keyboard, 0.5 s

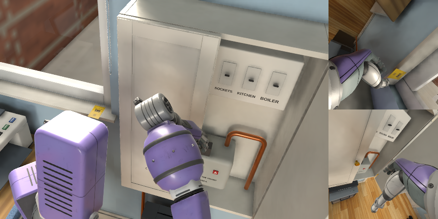R 97 673 595, 0 100 0, 87 0 49, 96, tips 15 -12 123, 21 106 124, 4 106 125, -13 107 122. L -270 1014 1030, 49 -4 87, 4 -100 -7, 24, tips 15 -27 124, 21 -66 125, 4 -66 125, -12 -66 122. Camera 1031, 5 66 75, 100 -7 0

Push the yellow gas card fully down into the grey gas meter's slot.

L> a1 f11 w6 k3 q4 l2 x1
